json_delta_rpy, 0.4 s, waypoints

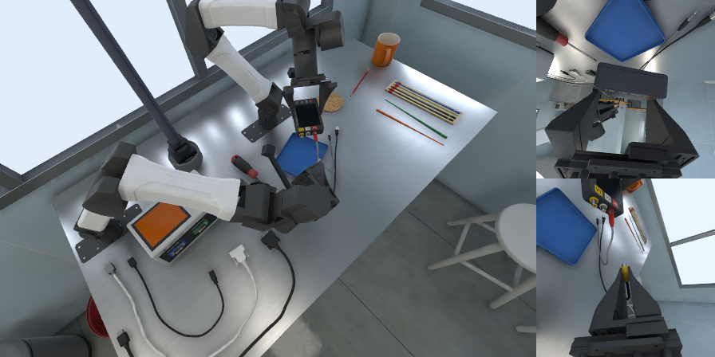R 366 213 158, -9 91 -40, 27 41 87, 9. L 220 321 152, 56 -37 -74, 56 83 1, 75. Camera 559 -65 676, -42 28 -87, 65 76 -7

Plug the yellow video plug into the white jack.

{"right": {"position": {"x": -26.5, "y": 15.2, "z": 3.5}, "rotation": {"roll": 1.4, "pitch": 2.4, "yaw": 7.5}, "grip": 0.00}, "left": {"position": {"x": 17.0, "y": -8.6, "z": 12.4}, "rotation": {"roll": -3.3, "pitch": -5.8, "yaw": -1.7}, "grip": 0.92}}
